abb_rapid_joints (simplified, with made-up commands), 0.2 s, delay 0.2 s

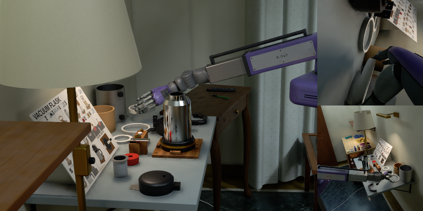R joints -20 73 151 71 -34 -153, 750 350 61, 82 20 -53, -23 97 2, 93, tips 16 -16 118, 21 106 118, 3 123 117, -14 117 113, -33 107 95. Torso joints 706. Base. Camera -707 1891 694, 64 -71 -28, -75 -66 -4
MoveAbsJ [-19.5,72.8,151.1,71.5,-34.2,-153.1], v10, fine, tool0;
g_MoveTo 93.1;
Set_thumb [15.5,-16.2,118.4];
Set_index [21.1,105.9,117.5];
Set_middle [3.2,122.6,117.1];
Set_ring [-14.2,117.4,112.7];
Set_little [-33.3,107.0,94.9];
Set_torso [705.9];
Set_base [0.0,0.0,0.0];

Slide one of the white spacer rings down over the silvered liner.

MoveAbsJ [-24.5,82.0,111.4,40.2,-22.4,-112.9], v800, fine, tool0;
g_MoveTo 92.5;
Set_thumb [15.2,-8.3,120.9];
Set_index [20.8,96.9,120.8];
Set_middle [3.1,122.8,117.0];
Set_little [-33.2,107.4,95.1];
Set_base [-0.1,-0.1,0.0];
